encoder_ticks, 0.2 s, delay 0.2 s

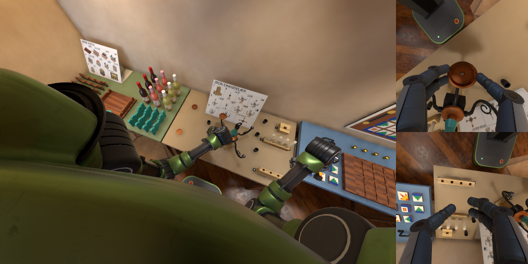R joints 21 -2 126 -32 -99 -135, 402 -399 1141, -1 3 -100, -21 98 3, 22, tips 0 -20 146, 12 19 146, -12 19 146. L joints -36 -3 101 -38 -95 -99, 413 56 998, -4 -2 -100, 64 77 -4, 47, tips 0 34 145, 12 -30 147, -12 -30 146. Torso joints 844. Base. Camera 89 22 1828, 39 16 -91, 38 -92 0
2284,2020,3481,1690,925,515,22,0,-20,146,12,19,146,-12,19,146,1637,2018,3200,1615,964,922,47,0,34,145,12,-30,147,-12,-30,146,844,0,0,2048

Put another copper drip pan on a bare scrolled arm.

2284,2019,3481,1690,925,515,22,0,-21,145,12,19,146,-12,19,146,1636,2017,3182,1616,979,935,32,0,21,142,12,-19,145,-12,-20,144,844,0,0,2048
